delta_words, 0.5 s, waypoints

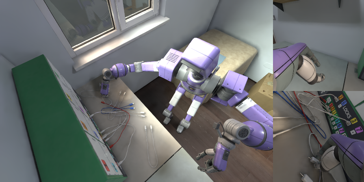R -352 989 600, -30 96 1, -7 -1 -100, 0, tips 14 36 124, 18 57 126, 7 43 67, -10 41 60. L 239 704 46, -60 79 -9, 9 19 98, 13, tips 15 -27 124, 15 -67 125, 6 -44 74, -10 -40 66. Base. Camera 1006, -6 84 54, 100 7 0

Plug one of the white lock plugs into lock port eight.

R right 16 up 2 near 3 tipaway 0t503523491i502476490m500501496r500502496 L right 0 open 1t500501500i500500500m500500500r500500501 B500500500
